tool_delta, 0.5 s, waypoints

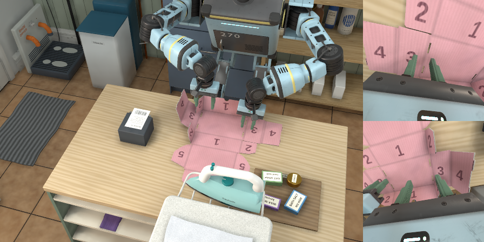R 50 1230 1245, 0 100 0, -96 0 28, 58. L 234 1326 1208, -9 100 -1, -96 -8 27, 32. Base. Camera 1363, -3 73 68, 100 4 0

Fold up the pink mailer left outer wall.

R501495558500500500500 L468426495494507500468 B500500500
